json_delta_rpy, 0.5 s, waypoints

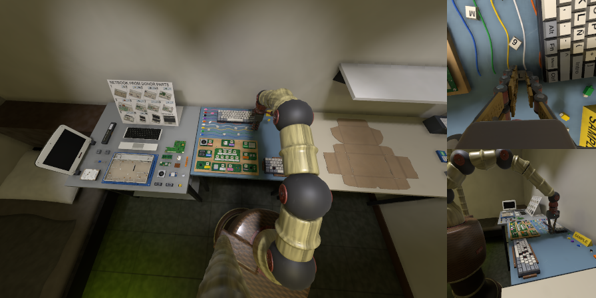R 694 310 26, 0 0 -100, 95 30 0, 14. Base. Camera 36 225 919, 40 20 -90, 46 -89 0

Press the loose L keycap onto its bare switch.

{"arm": {"position": {"x": -3.2, "y": -7.4, "z": 39.8}, "rotation": {"roll": -0.1, "pitch": 0.0, "yaw": -7.3}, "grip": 0.07}, "base": {"forward": 0.1, "left": 0.0, "turn_left": 0.0}}
